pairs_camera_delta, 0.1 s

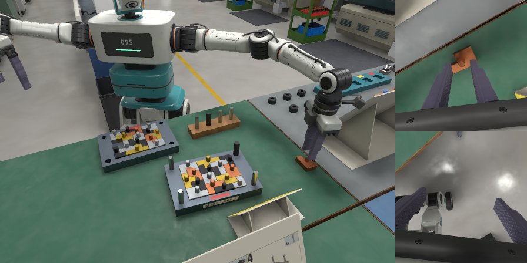R -673 -181 909, 1 78 63, -92 -24 31, 128. L 369 66 823, 1 78 63, 4 63 -78, 34. Base. Camera 638, -2 -78 -63

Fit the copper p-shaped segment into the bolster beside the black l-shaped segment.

R: position x=+0 y=+0 z=+0 | L: position x=+1 y=+4 z=+2 rotation rx=-0.1 ry=+0.0 rz=+0.0
